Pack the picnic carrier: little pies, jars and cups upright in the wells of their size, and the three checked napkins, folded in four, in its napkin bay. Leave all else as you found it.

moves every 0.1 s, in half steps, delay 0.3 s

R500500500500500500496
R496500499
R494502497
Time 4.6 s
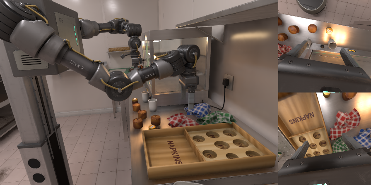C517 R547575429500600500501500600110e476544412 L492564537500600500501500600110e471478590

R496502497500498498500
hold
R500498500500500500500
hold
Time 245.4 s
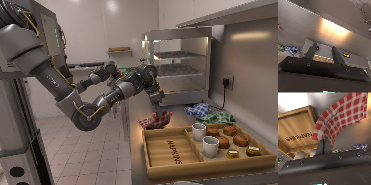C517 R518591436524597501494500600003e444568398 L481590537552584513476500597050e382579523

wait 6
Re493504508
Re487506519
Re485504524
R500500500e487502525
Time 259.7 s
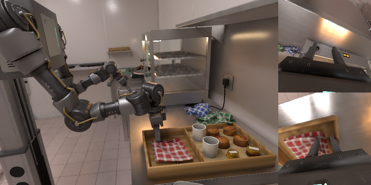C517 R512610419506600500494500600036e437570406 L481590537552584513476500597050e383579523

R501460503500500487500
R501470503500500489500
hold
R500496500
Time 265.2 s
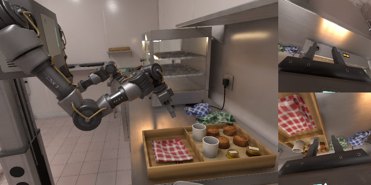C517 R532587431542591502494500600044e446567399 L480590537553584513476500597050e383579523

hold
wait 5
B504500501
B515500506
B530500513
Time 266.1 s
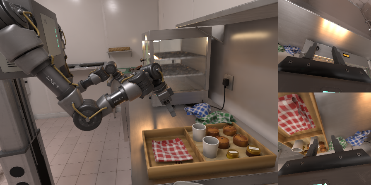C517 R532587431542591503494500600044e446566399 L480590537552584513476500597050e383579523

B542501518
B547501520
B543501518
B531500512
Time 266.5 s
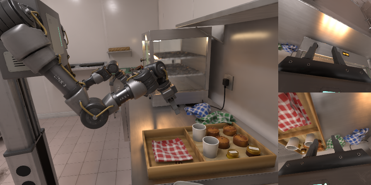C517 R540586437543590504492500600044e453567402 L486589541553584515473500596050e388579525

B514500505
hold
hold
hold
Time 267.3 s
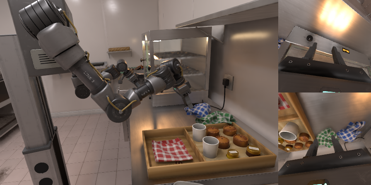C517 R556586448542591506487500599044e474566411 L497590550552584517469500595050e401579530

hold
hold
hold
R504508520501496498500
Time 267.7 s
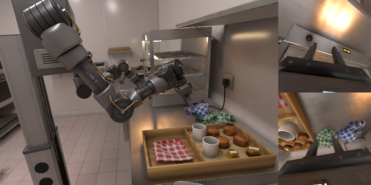C517 R557587449542591506487500599044e474566411 L499590551551584517469500595050e402579530

R502514540501492494496
R500518564501486492500
R500524581502482490494
R502526593503480488500
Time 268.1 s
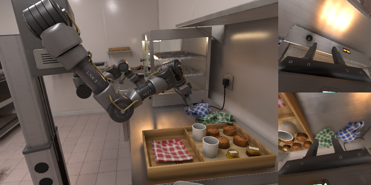C517 R557588451542590507485500599044e474566411 L498590551551584517469500595050e402579530

R503532591504482486500
R507536582505484489500
R511542569503486493500
R515544549
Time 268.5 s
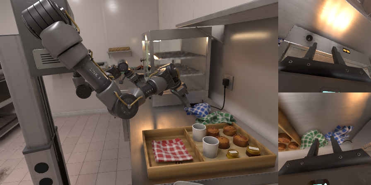C517 R557592466547587512475500597038e478564409 L498590551551584517469500595050e402579530

R517546536501496498497
R518548528503498499497
R520548524
R520542518
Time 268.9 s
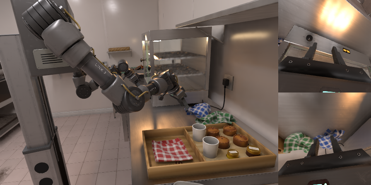C517 R560602481551584518467500594038e484560410 L498590551551584517469500595050e402579530

R516534514500500500500
R514526508
R510520507
R509514504
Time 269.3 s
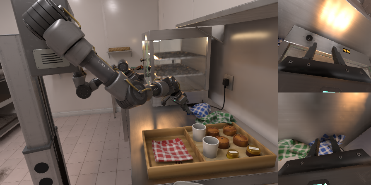C517 R564610485551584519466500594035e487556415 L498590551551584517469500595050e402579530

R507510503
hold
R500502500
hold
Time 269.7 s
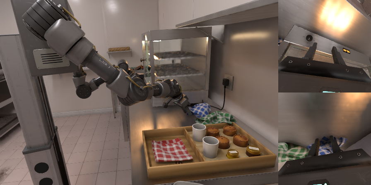C517 R567615486551584519466500594035e489554419 L498590551551584517469500595050e402579530

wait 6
R500502500500500500494
hold
hold
R500502500
R500502500500500500493
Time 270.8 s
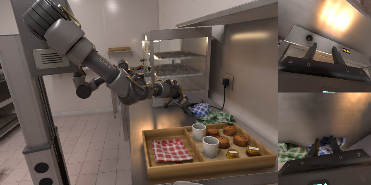C517 R567615487551584519466500594034e489554419 L498590551551584517469500595050e402579530

hold
hold
hold
R500502500499500502493
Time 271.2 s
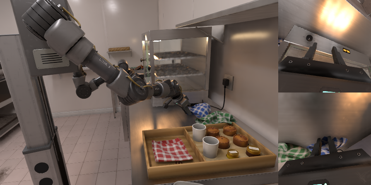C517 R567615486551584519466500594022e489554419 L498590551551584517469500595050e402579530

hold
hold
hold
R500502500500500500494
hold
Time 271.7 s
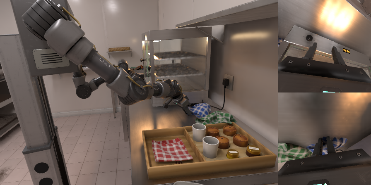C517 R567615486551584518466500594015e489554419 L498590551551584517469500595050e402579530

hold
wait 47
R500502500500500500495
hold
hold
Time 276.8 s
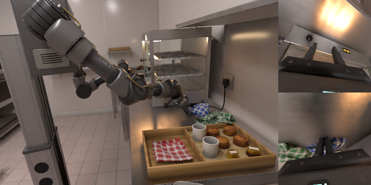C517 R567615487551584518466500594007e489554419 L498590551551584517469500595050e402579530

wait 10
R494496499
R486488498501502498500
R475474497502502496500
R466466498502500496500
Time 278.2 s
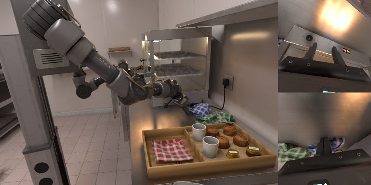C517 R567615487551584518466500594002e489554419 L498590551551584517469500595050e402579530

R460462497502500496500
R461458498502500496500
R459450499502500495500
R456440500502500495500
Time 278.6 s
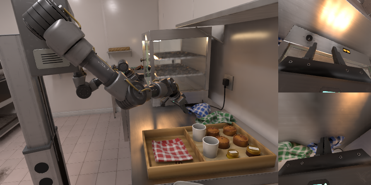C517 R562611486552583519467500594002e486557415 L498590551551584517469500595050e402579530

R452434498501500492500
R452432500501500492500
R452432500503500493500
R453430501502500495500
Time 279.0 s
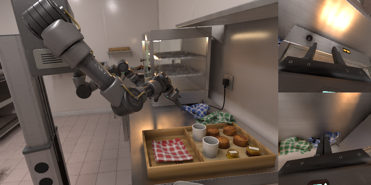C517 R553601486555581520467500594002e482561409 L498590551551584517469500595050e402579530

R455432502501500494500
R456434500501502494500
R462444501502500495500
R473460501502500496500
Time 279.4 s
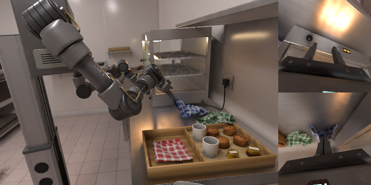C517 R543587486560577522466500594002e481563404 L498590551551584517469500595050e402579530

R487480501
hold
hold
hold
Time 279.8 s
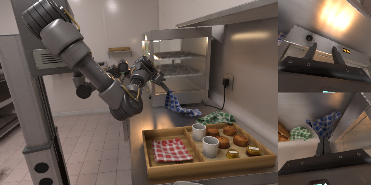C517 R535575486562575522467500594002e483562403 L498590551551584517469500595050e402579530

hold
hold
hold
hold
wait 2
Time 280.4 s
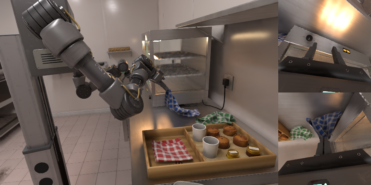C517 R535574486563575522467500594002e483562404 L498590551551584517469500595050e402579530

B497500498
B486500492
B471500483
R491494496501500498500 B459501475
R486490492 B454501472
L493494495 B457501475
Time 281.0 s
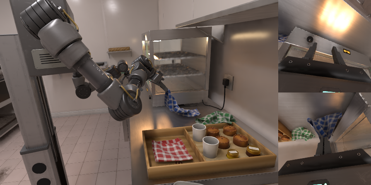C517 R534575485562575521468500595002e480562402 L498591550551584516469500595050e400579529

B469501482
R510506508 L509506505 B486500491
hold
hold
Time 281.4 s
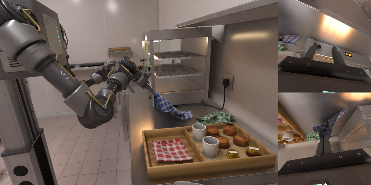C517 R513573467565574517475500597002e458562391 L483589535553584512477500597050e387579524

hold
hold
hold
hold
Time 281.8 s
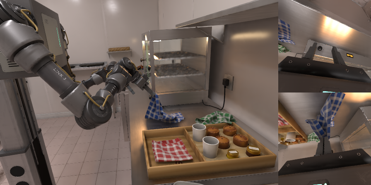C517 R514575466565575516476500597002e454561389 L484591534553584512478500598050e385579523

hold
hold
hold
hold
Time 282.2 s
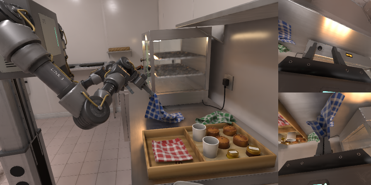C517 R513574466565574516476500597002e454561389 L483590534553584512478500598050e385579523

hold
hold
hold
hold
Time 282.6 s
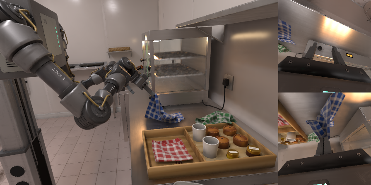C517 R513574466565575516476500597002e454561389 L483590534553584512478500598050e385579523

hold
hold
R499486497501500498500
R502472494502502494500
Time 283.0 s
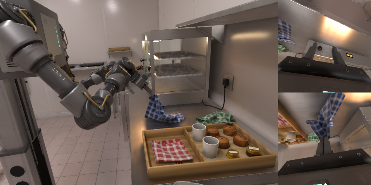C517 R513574466565575516476500597002e454561389 L483590534553584512478500598050e385579523

R503456491501504492500
R504446489501504490500
R502438488502504488500
R501436490503504486500
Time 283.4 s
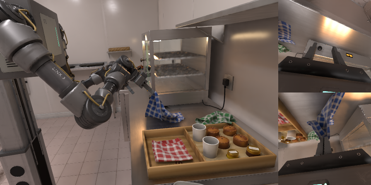C517 R513571466567573516477500597002e455561389 L483590534553584512478500598050e385579523

R501436490502504488500
R504436489502504488500
R502438488502504488500
R502438488502504488500
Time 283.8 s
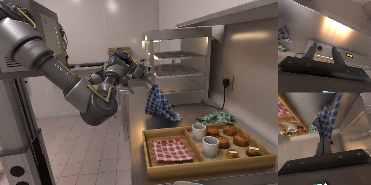C517 R514558463573566515480500598002e461556387 L483590534553584512478500598050e385579523

R502438488504504489500
R502440488504504489500
R503450491501502490500
R502462494501502492500
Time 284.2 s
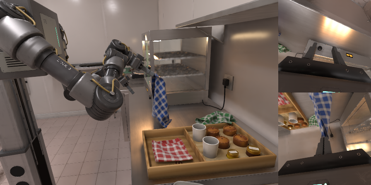C517 R514545461579560514482500598002e466551386 L483590534553584512478500598050e385579523

R501480496
hold
hold
hold
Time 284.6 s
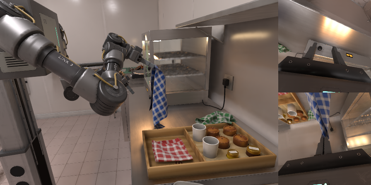C517 R515536459583554513484500599002e470547386 L483590534553584512478500598050e385579523

hold
hold
hold
hold
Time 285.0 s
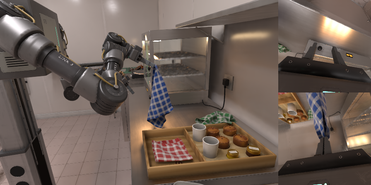C517 R515535459583554513484500599002e470546386 L483590534553584512478500598050e385579523

hold
hold
hold
hold
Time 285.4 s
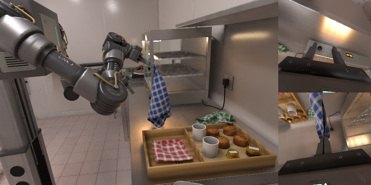C517 R515535459583554513484500599002e470546386 L483590534553584512478500598050e385579523

hold
hold
hold
hold
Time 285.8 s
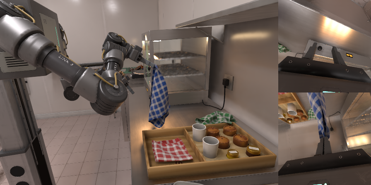C517 R515535459583554513484500599002e470546386 L483590534553584512478500598050e385579523

hold
hold
hold
hold
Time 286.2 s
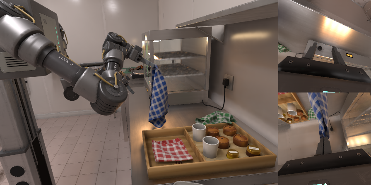C517 R515535459583554513484500599002e470546386 L483590534553584512478500598050e385579523

hold
hold
hold
hold
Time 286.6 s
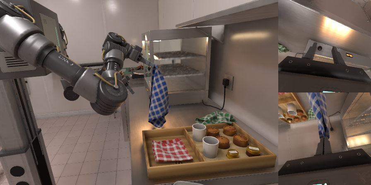C517 R515535459583554513484500599002e470546386 L483590534553584512478500598050e385579523

hold
hold
hold
hold
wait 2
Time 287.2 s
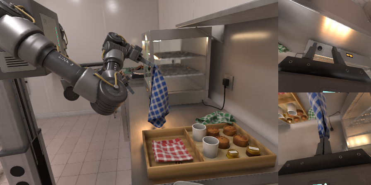C517 R515535459583554513484500599002e470546386 L483590534553584512478500598050e385579523

hold
hold
hold
hold
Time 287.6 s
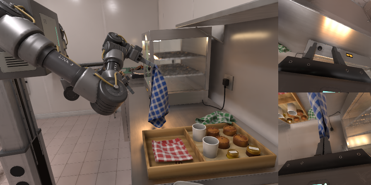C517 R515535459583554513484500599002e470546386 L483590534553584512478500598050e385579523

L501496479501504496500
L504494457500508494496
L507488430499512489500
L511484411501516485493
L513484401501518484500
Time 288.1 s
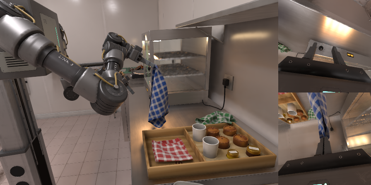C517 R515535459583554513484500599002e470546386 L483590532554583511480500598050e384579524

L511484398499520483497
L509486399499518485500
L509486399499518485500e631412617
L507490405501518485500e656396583
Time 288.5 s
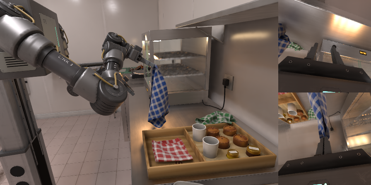C517 R515535459583554513484500599002e470546386 L485587514563577506490501600040e386576540

L507492405500518487500e662390538
L513496407498518487496e661380498
L520500412498516487500e660374466
L527506420500514487500e643378439
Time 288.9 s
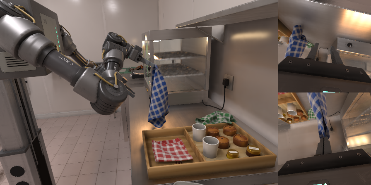C517 R515535459583554513484500599002e470546386 L487584494572569498502500600040e413557564

L533512435499512489500e605398426
L538518443499510491500e581420424
L543520449499508491500e560442423
L541518455498506493497e543460430
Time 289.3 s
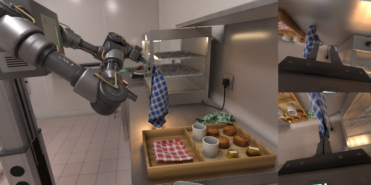C517 R515535459583554513484500599002e470546386 L491584477578562491512500599036e446531559

L533514465498506493497e527474446
L520510477499504496497e513486467
L510504491e505494485
hold
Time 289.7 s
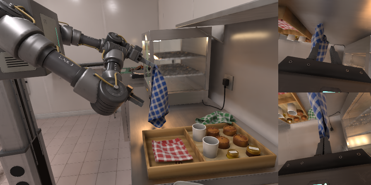C517 R515535459583554513484500599002e470546386 L499587468581557486517500599036e460517543

hold
hold
hold
hold
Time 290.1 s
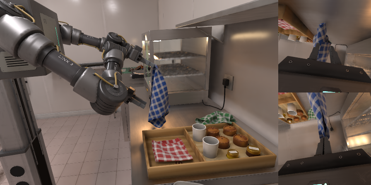C517 R515535459583554513484500599002e470546386 L502589465582556485519500598033e462515538

hold
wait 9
L504502499
L510504497
L517508493
